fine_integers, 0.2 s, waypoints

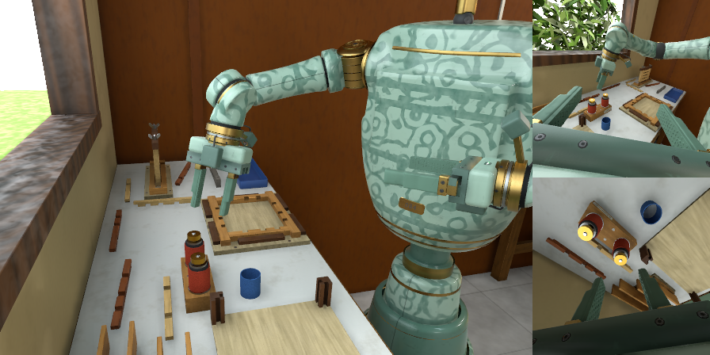R 536 -212 205, 28 2 -96, -43 89 -11, 50. L 387 92 326, 19 -98 -7, -98 -19 -9, 110. Base. Camera 937 360 527, -64 -68 -36, -73 68 2
53605,-21242,20540,-6587,27820,-655,5019,38727,9224,32617,13679,-12345,13775,11000,0,0,0

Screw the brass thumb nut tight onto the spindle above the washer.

53404,-21211,20866,-6567,27715,-672,5019,38776,9250,32595,13687,-12345,13778,11000,-8,11,0
